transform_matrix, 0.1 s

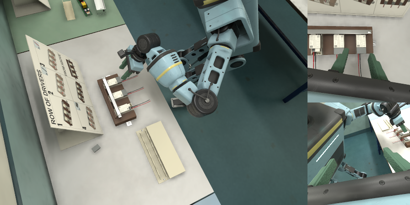R 368 -79 348, -44 83 -35, 89 44 -10, 110. L 487 360 137, 49 10 -86, 19 -98 0, 46. Base. Camera 430 920 1005, -8 -43 -90, -100 1 9
right matrix: -0.073 0.894 -0.441 0.368 0.358 0.437 0.825 -0.079 0.931 -0.097 -0.352 0.348; gripper: 0.110
left matrix: 0.849 0.192 0.493 0.487 0.164 -0.981 0.099 0.360 0.503 -0.003 -0.864 0.137; gripper: 0.046
base: 0.000 0.000 0.000

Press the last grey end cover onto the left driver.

right matrix: -0.074 0.894 -0.441 0.367 0.359 0.437 0.825 -0.078 0.930 -0.097 -0.353 0.348
left matrix: 0.848 0.192 0.494 0.487 0.165 -0.981 0.098 0.360 0.504 -0.002 -0.864 0.137
base: -0.016 0.030 -0.037
